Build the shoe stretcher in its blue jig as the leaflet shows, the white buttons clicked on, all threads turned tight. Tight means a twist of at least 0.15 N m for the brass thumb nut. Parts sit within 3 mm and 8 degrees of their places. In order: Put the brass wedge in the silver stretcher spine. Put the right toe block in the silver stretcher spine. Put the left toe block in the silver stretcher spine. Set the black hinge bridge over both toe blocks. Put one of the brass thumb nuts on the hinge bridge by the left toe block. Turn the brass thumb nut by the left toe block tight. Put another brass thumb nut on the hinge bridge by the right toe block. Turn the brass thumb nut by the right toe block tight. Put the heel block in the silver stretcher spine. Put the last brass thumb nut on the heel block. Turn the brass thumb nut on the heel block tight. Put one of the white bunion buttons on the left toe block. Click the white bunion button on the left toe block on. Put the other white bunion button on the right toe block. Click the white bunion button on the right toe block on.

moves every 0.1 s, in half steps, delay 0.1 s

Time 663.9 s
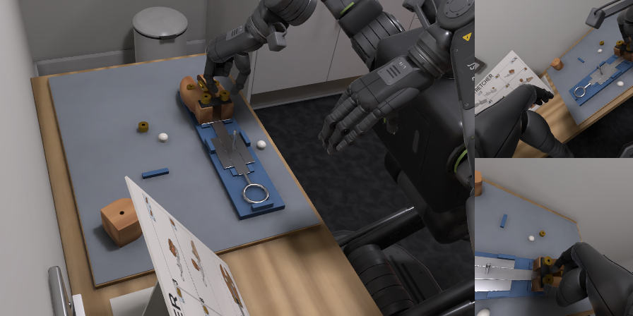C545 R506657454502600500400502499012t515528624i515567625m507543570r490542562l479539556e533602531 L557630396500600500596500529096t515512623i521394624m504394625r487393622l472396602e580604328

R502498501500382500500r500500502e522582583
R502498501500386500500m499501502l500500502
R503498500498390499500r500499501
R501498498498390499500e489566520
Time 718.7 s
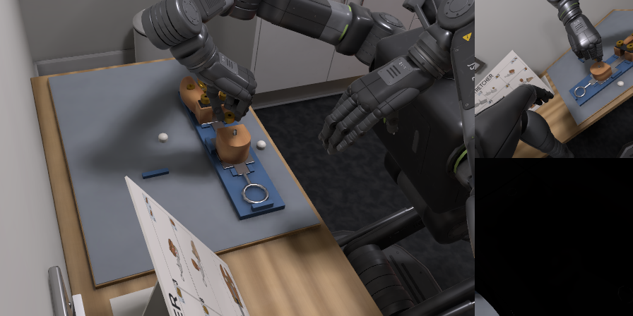C545 R508652428500600500599500511006t515532624i515562625m506545562r489542556l478542551e512620489 L557630396500600500596500529096t515512623i521394624m504394625r487393622l472396602e580603328

R514508496500478500500e508480481
hold
hold
R500498503500500500500
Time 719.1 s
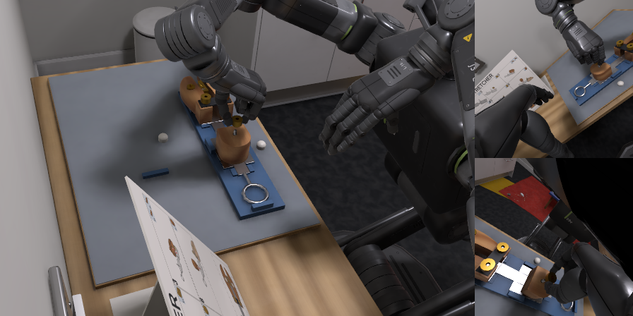C545 R511654426500600500596500529006t515532624i515562625m506545562r489542556l478542551e514614486 L557630396500600500596500529096t515512623i521394624m504394625r487393622l472396602e580604328

R503498503
hold
hold
R500500503499500502500
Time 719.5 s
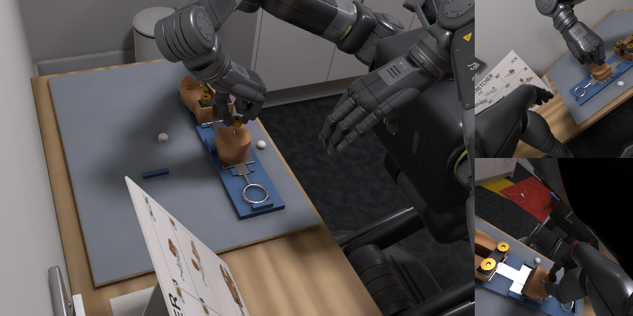C545 R511654427500600501596500529006t515532624i515562625m506545562r489542556l478542551e514614486 L557630396500600500596500529096t515512623i521394624m504394625r487393622l472396602e580604328

R501504506
R501506506496500502500
R502506504
R500506503
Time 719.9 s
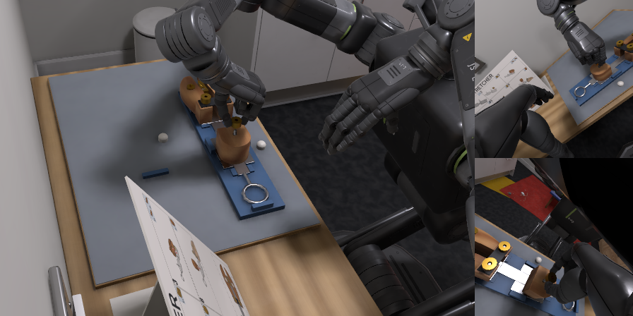C545 R511655427499600499596501529006t515532624i515562625m506545562r489542556l478542551e514615487 L557630396500600500596500529096t515512623i521394624m504394625r487393622l472396602e580604328

R502506501
hold
hold
hold
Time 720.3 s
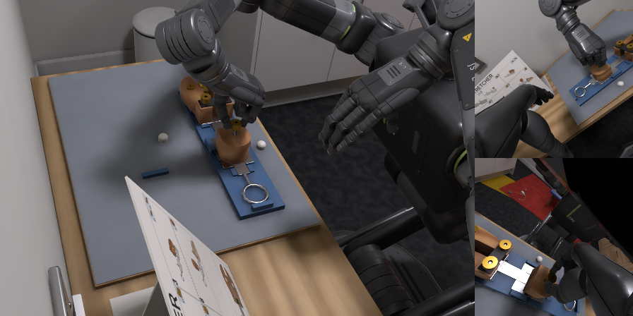C545 R511656427499600499596501529006t515532624i515562625m506545562r489542556l478542551e513616487 L557630396500600500596500529096t515512623i521394624m504394625r487393622l472396602e580604328

hold
hold
hold
R502498504
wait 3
R503498500
hold
R503498497
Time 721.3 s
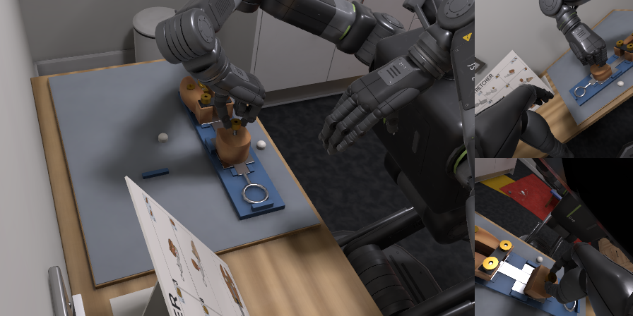C545 R511656427499600499596501529006t515532624i515562625m506545562r489542556l478542551e513616488 L557630396500600500596500529096t515512623i521394624m504394625r487393622l472396602e580604328

hold
hold
hold
hold
R502500501503498500500
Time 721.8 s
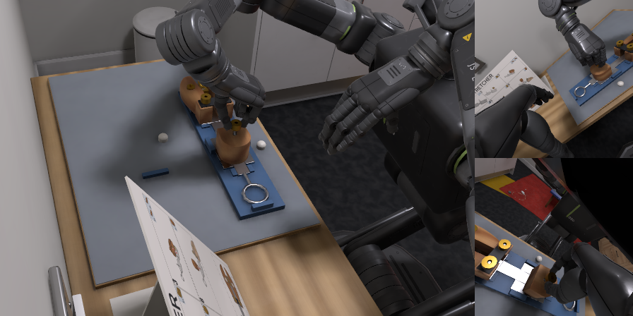C545 R511656427499600499596501529006t515532624i515562625m506545562r489542556l478542551e513616487 L557630396500600500596500529096t515512623i521394624m504394625r487393622l472396602e580604328

R503502500
R503506500503500500500
R502508501
R502512501
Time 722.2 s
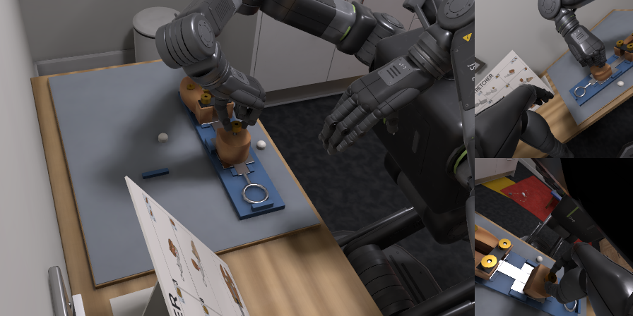C545 R511657427499600500596501529006t515532624i515562625m506545562r489542556l478542551e513616486 L557630396500600500596500529096t515512623i521394624m504394625r487393622l472396602e580604328

R502510501
R502506501
hold
hold
R502500501500504500500
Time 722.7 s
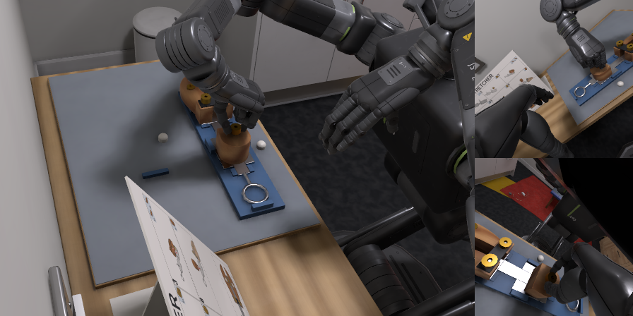C545 R511659427499600500596501529006t515532624i515562625m506545562r489542556l478542551e513617487 L557630396500600500596500529096t515512623i521394624m504394625r487393622l472396602e580604328

R502500501500520500500
R502500501500544500500
R502500501500570500500
R502500501500590500500
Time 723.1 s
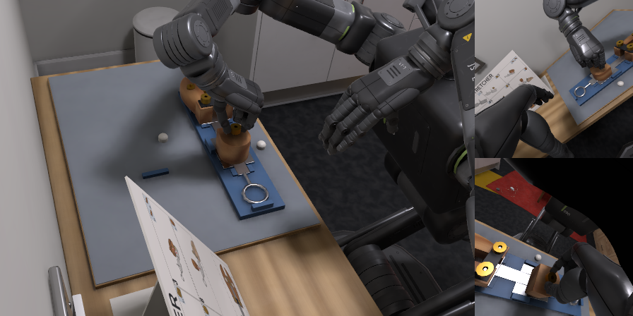C545 R511659427499600501599501512006t515532624i515562625m506545562r489542556l478542551e513617489 L557630396500600500596500529096t515512623i521394624m504394625r487393622l472396602e580604328

R502500501500602500500
R502500501498608499500
R502500501498610499500
R502500501500610500500
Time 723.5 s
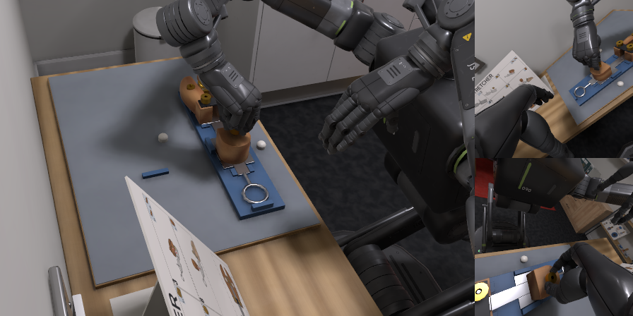C545 R511659427500600502586501449006t515532624i515562625m506545562r489542556l478542551e513618504 L557630396500600500596500529096t515512623i521394624m504394625r487393622l472396602e580604328

R502500501500608500500
R500500500499608502500
R500500500499610502500
R502500501499610502500
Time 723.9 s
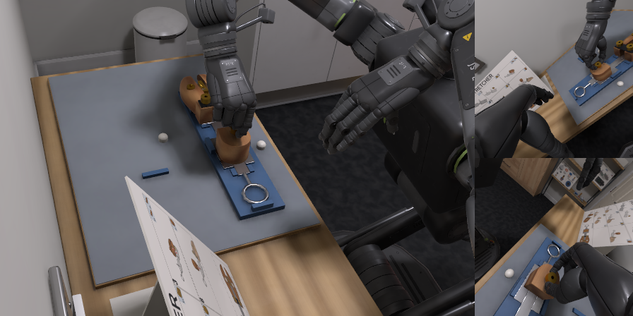C545 R511659427501600502532502405006t515532624i515562625m506545562r489542556l478542551e519615520 L557630396500600500596500529096t515512623i521394624m504394625r487393622l472396602e580604328

R502500501499608502500
R502500501500608500500
R502498501498608499500
R503498500498608499500
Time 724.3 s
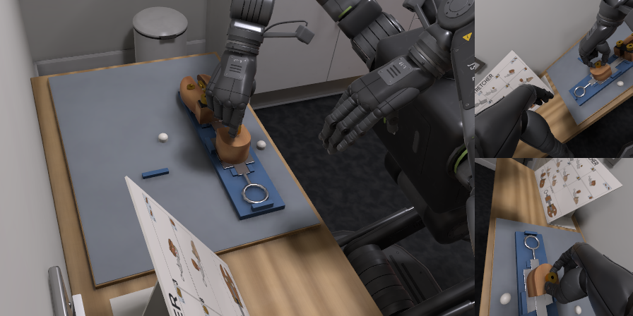C545 R511659427502600501464502407006t515532624i515562625m506545562r489542556l478542551e529602526 L557630396500600500596500529096t515512623i521394624m504394625r487393622l472396602e580604328

R503498500500608500500
R503500500500610500500
R500500500499610502500
R502498501499610502500
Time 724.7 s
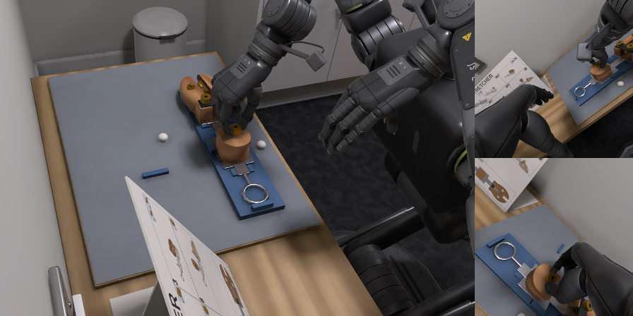C545 R511659427502600499412502453006t514532624i515562625m506545562r489542556l478542551e540585515 L557630396500600500596500529096t515512623i521394624m504394625r487393622l472396602e580604328

R502498501500608500500
R502500501498610499500
R503500500498608499500
R503500500499610502500
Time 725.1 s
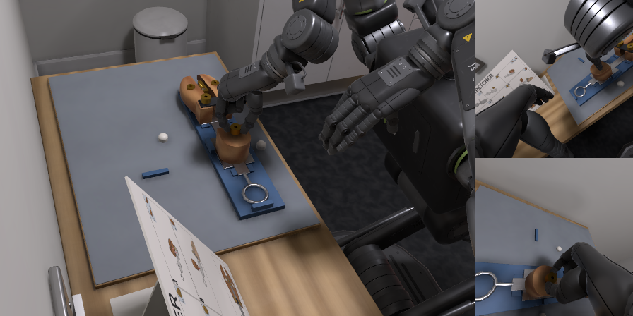C545 R511659427501600497402501521007t514532624i515562625m506545562r489542556l478542551e548575495 L557630396500600500596500529096t515512623i521394624m504394625r487393622l472396602e580604328

R503500500500608500500
R502500501500606500500
R502500501498602499500
R504500501500592500500
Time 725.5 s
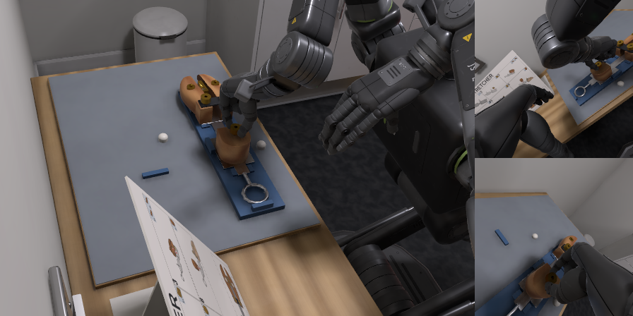C545 R511659427498600498439501579006t514532624i515562625m506545562r489542556l478542551e550576477 L557630396500600500596500529096t515512623i521394624m504394625r487393622l472396602e580604328

R504500501500574500500
R503500500500554500500
R502498501498528499500
hold
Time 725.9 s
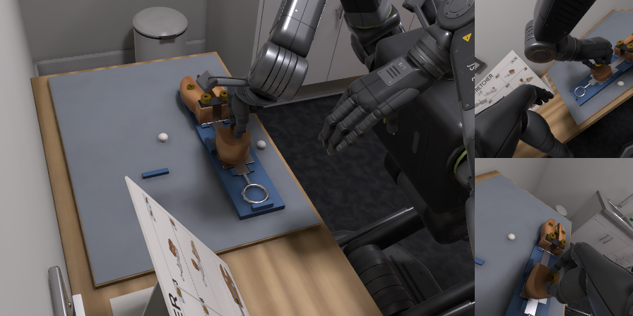C545 R511659427497600499481501598006t514533624i515562625m506545562r489542556l478542551e548579468 L557630396500600500596500529096t515512623i521394624m504394625r487393622l472396602e580604328

hold
Rt502511497i502490497
R502498501500498500500t501505499i501495499e491504505
R503494503500484500500t500499500i500501500e477506522
R503490503501464498500e463510542
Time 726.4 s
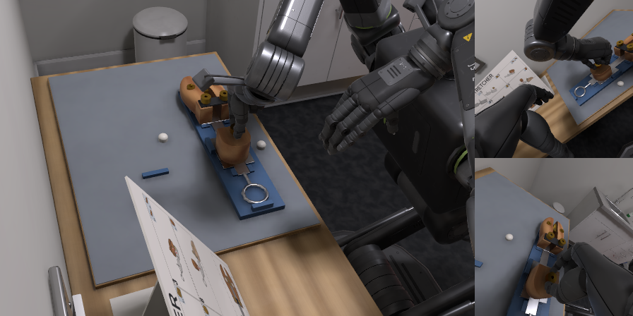C545 R511659427498600498482501598007t514533624i516563625m506545562r489542556l478542551e547580467 L557630396500600500596500529096t515512623i521394624m504394625r487393622l472396602e580604328

R503486503501436498500t500498500i500501500e448520566
R500484503501416498500t500498500i500501500e446524578
R499488502500398500500t500497500i500502500e445530592
R499490502500386500500e457526597
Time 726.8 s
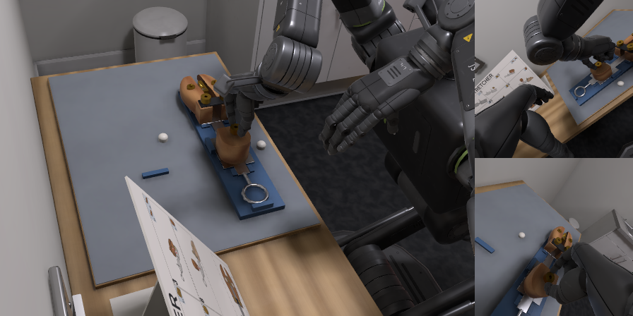C545 R511657427500600499449501586010t514530624i515565625m506545562r489542556l478542551e539583478 L557630396500600500596500529096t515512623i521394624m504394625r487393622l472396602e580604328

R502496501500380500500t500497500m500499504r500500503l501498502e469526601
R503496503502378501500m500498507r500499504l500499503
R503498503502378501500m500497505r501497504l501498506
R502498501500378500500t501500500m500500505r500499505l500499504e477554619
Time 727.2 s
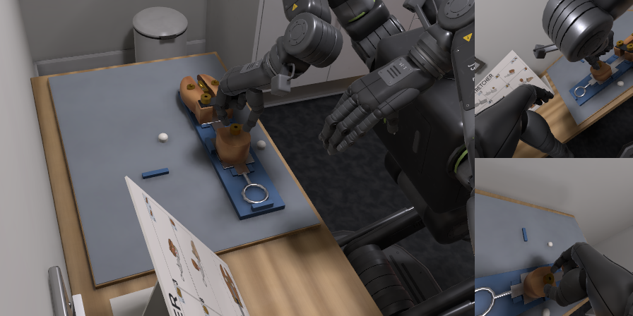C545 R511656426501600499403501526013t514527624i515567625m506544566r490542559l478541553e532588497 L557630396500600500596500529096t515512623i521394624m504394625r487393622l472396602e580604328

R500500503500378500500m500501505r500500504
R500500503500380500500m500501504r500501503l500500502
R500498503499382502500r500500502e482582591
R502498501498388499500m500500502r500500502l501500502
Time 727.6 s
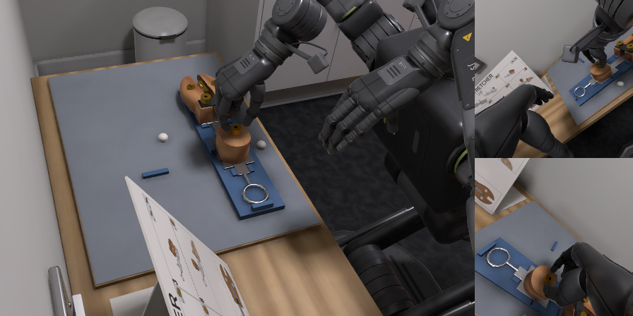C545 R511656427501600501414501449013t515527624i515567625m506543572r490541564l478540557e527600518 L557630396500600500596500529096t515512623i521394624m504394625r487393622l472396602e580604328

R503498500498390499500e470594543
R501498498498390499500e450620516
R499500502498388499500e450618492
R499500502500386497500
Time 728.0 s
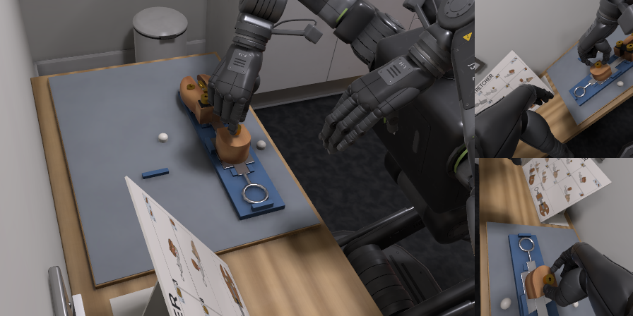C545 R511656427499600501469501405013t515527624i515567625m506543574r490541566l479540559e521617527 L557630396500600500596500529096t515512623i521394624m504394625r487393622l472396602e580604328

R502500501501382498500
R504498498500378500500
R504500498500376500500
R504502498500376500500e469514396
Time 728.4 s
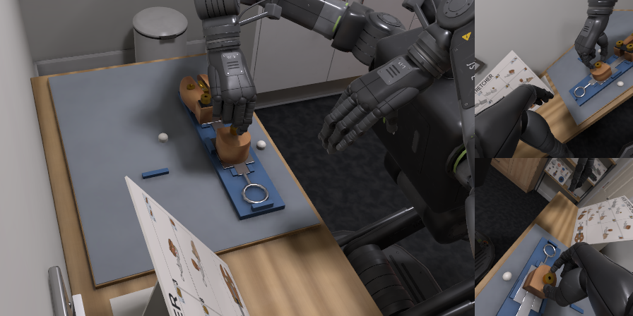C545 R511656427500600501543501410013t515527624i515567625m506543574r490541566l479540559e513631518 L557630396500600500596500529096t515512623i521394624m504394625r487393622l472396602e580604328

R503504500500376500500e477500393
R503506500500382500500
R503508500503394500500e492492403
R503510500503414500500e500478425
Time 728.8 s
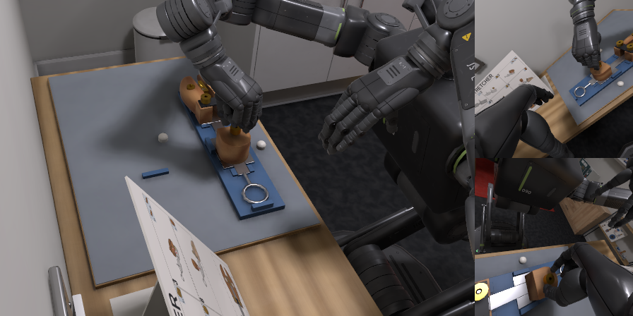C545 R511657427500600499594500467013t515527624i515567625m506543574r490541566l479540559e509633500 L557630396500600500596500529096t515512623i521394624m504394625r487393622l472396602e580604328

R503508500502440501500e504468451
R502504501502470501500e503478474
hold
hold
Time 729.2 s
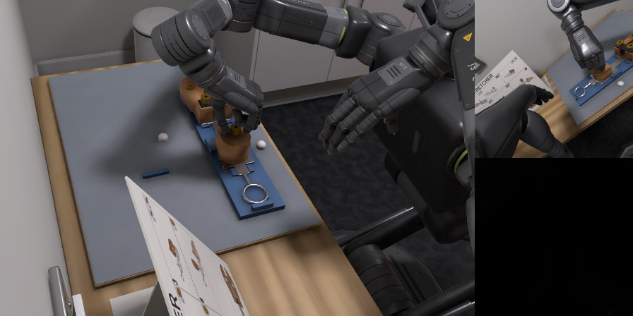C545 R511659426500600500600500509013t515527624i515567625m506543574r490541566l479540559e509630490 L557630396500600500596500529096t515512623i521394624m504394625r487393622l472396602e580603328

hold
Rt500503500i500498500
Rt500505500i500495500
Rt500505500i500495500
Rt499500500i500495500
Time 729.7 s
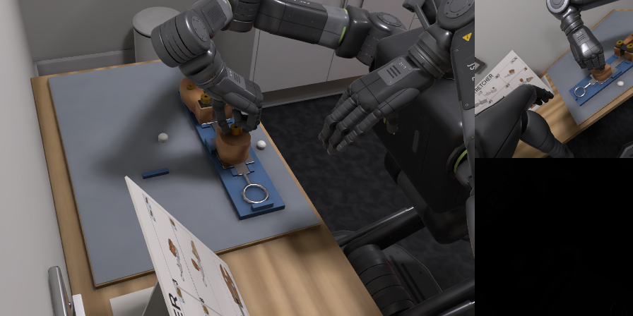C545 R511659427500600501600500510010t515529625i516565626m506543574r490541566l479540559e509629490 L557630396500600500596500529096t515512623i521394624m504394625r487393622l472396602e580603328

R503498503499502502500t500502499i500498499
R503498503499516502500t501507498i501494498m500500499r500500499
R502498501500534500500t501512497i501491497m500500497r500500497l500500497
R502498501500560500500t501513497i501489497
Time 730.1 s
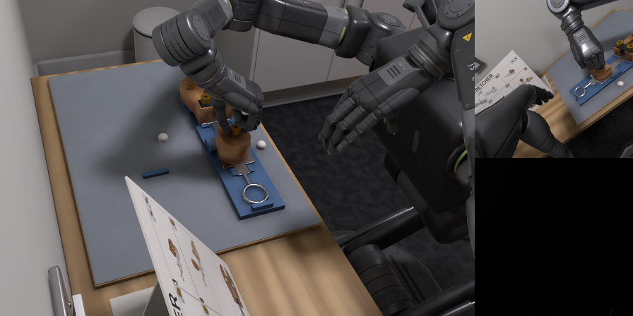C545 R511659427499600500600501507008t515530624i516562625m506543574r490541566l479540559e509629491 L557630396500600500596500529096t515512623i521394624m504394625r487393622l472396602e580603328

R502498501500582500500m500500497r500500497
R502498504499598502500m500500497r500500497l501501498
R502498501498604499500m500500497l501501498
R502498501498608499500m500500497r500500497l501501498
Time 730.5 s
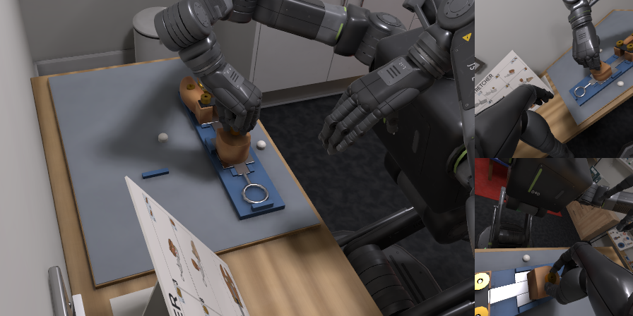C545 R511659427499600501592501460007t514531624i515562625m507544570r490541562l479540556e510630502 L557630396500600500596500529096t515512623i521394624m504394625r487393622l472396602e580603328

R502498501500610500500t503512497m500500497l500500498
R502498501499610502500m500500497r500501497l500500498
R502498501499608502500
R503498503499608502500t502511497m500500497r500501498l500501498
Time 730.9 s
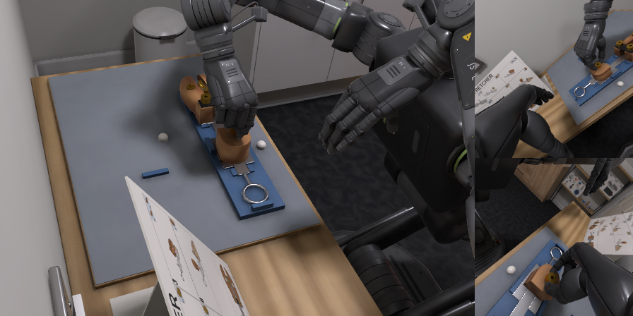C545 R511659427500600501544501410006t515532624i515562625m507544566r490541558l479541553e514629519 L557630396500600500596500529096t515512623i521394624m504394625r487393622l472396602e580604328

R504498501500608500500
R503498500500610500500
R503498500500608500500m500501499r499501499
R503498500502608501500
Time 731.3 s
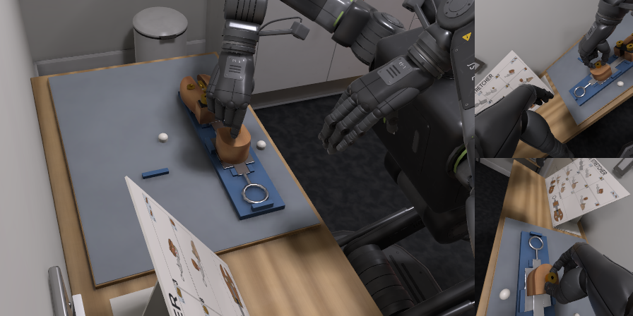C545 R511659427501600501475501403006t515532624i515562625m507544564r490542557l478542551e520621527 L557630396500600500596500529096t515512623i521394624m504394625r487393622l472396602e580604328

R503498500502610501500
R503498500502610501500
R503498500502610501500
R503498500502610501500
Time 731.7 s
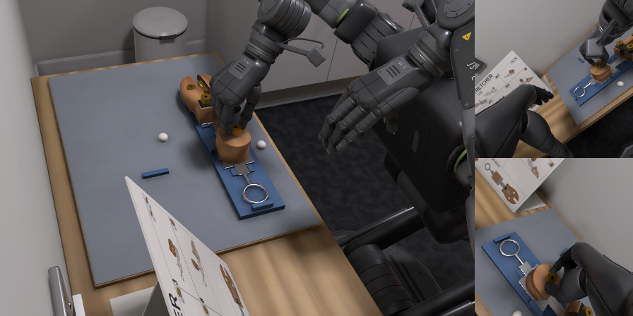C545 R511659427502600500418502442007t515532624i515562626m507545563r489542556l478542551e522610520 L557630396500600500596500529096t515512623i521394624m504394625r487393622l472396602e580604328

R503498500502610501500
R503498500502612501500
R503498500502612501500
R503498500503610500500
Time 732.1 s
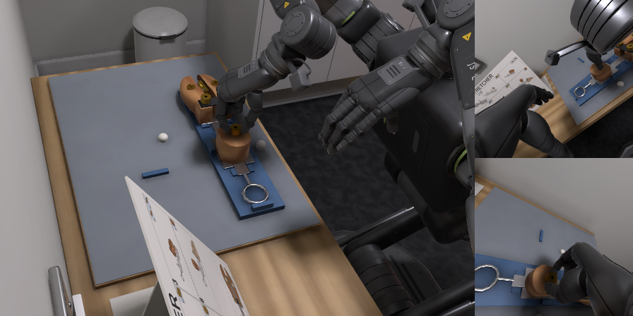C545 R511659427502600498400502510007t514532624i515562626m507545563r489542556l478542551e522600503 L557630396500600500596500529096t515512623i521394624m504394625r487393622l472396602e580604328

R503496500501608498500
R502498501501608498500
R502498501503604500500
R503498500503596500500
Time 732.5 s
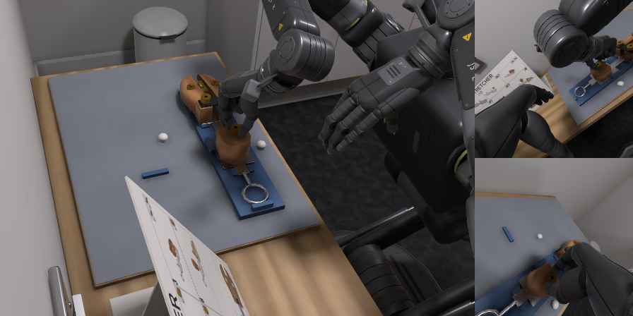C545 R511659427501600497431503572007t515532624i515562626m507545563r489542556l478542551e523598487 L557630396500600500596500529096t515512623i521394624m504394625r487393622l472396602e580604328

R503496500503580500500
R503498503500560500500
R503498503500536500500
Rt502508497i502490497
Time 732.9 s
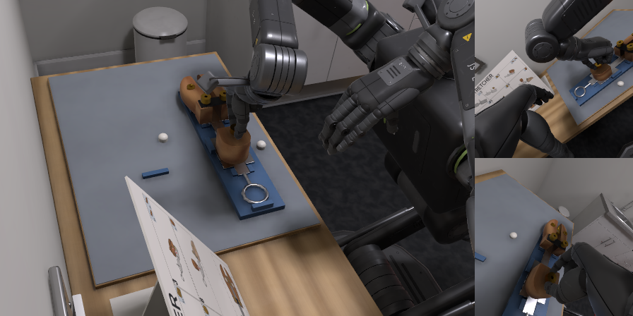C545 R511659427499600498477502597007t515532624i515562626m507545563r489542556l478542551e523600478 L557630396500600500596500529096t515512623i521394624m504394625r487393622l472396602e580604328

Rt501507498i501492498r500501500
Rt501505498i501494498
Rt501504499i501495498m500500502r500500501l500500501
Rt500502499i500497499m500500501e509488495
R502496501t500501500i500499500m500500499r500500499l501500500
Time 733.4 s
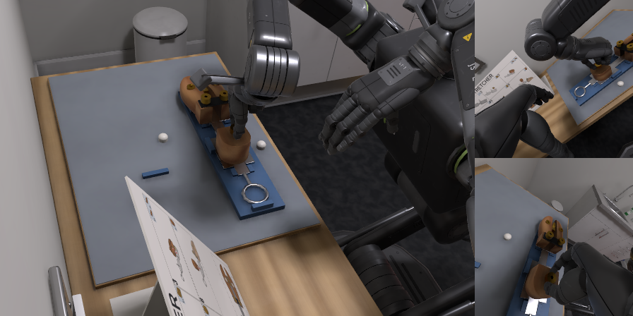C545 R511659427499600498484502599008t516531624i516563625m507545564r490543557l478542552e523600478 L557630396500600500596500529096t515512623i521394624m504394625r487393622l472396602e580604328

R502494501500492500500t500499500i500501500m500500499r500500499l500500499e518476497
R502490501500476500500t500499500i500501500e528464497
R502484501500452500500t500498500i500502500e543446504
R502482501503430500500t500497500i500502500e542448519
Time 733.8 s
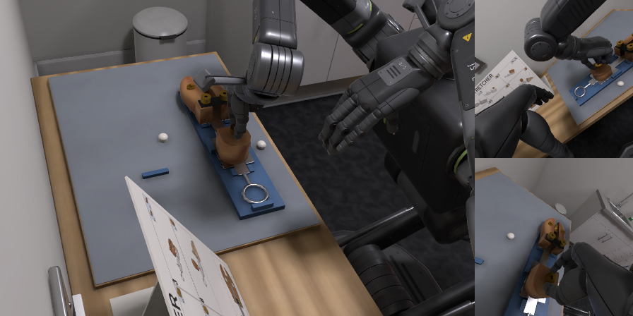C545 R511658427499600498475502597010t515530624i515565625m507545563r490543556l478542551e526595478 L557630396500600500596500529096t515512623i521394624m504394625r487393622l472396602e580604328

R500484503503408500500i500502500e525464542
R500490503503392500500m500499504r500498502l501498502e506484565
R500494503500382500500m500499507r500498506l501498503e487506588
R502496501502378501500m499499507l501498506
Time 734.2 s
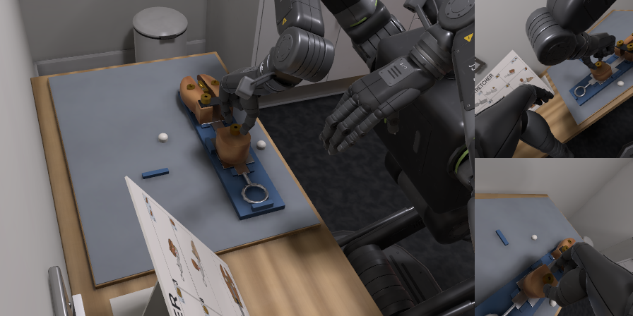C545 R511656426501600500424501565013t515527624i515567626m507544566r490541557l478540552e532588484 L557630396500600500596500529096t515512623i521394624m504394625r487393622l472396602e580603328

R502498501500376503500m499500505
R502498501499376502500m500500504r500500502
R502498504500378500500r500500502l500500502
R502498504500378500500m500500502r500500502e484572617
